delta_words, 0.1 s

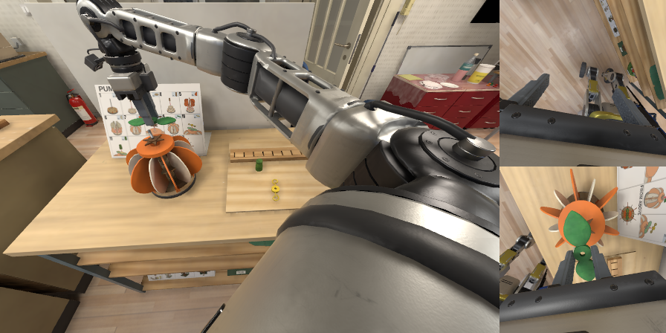R -276 234 426, 1 100 -1, -8 1 100, 29. L -345 206 -106, 0 100 0, 67 0 74, 110. Base. Head -48 45. Camera 508, 0 71 71, 100 0 0

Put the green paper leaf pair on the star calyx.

R left 22 down 12 away 1 tipaway 1 close 29 L right 0 tipaway 0 B500500500
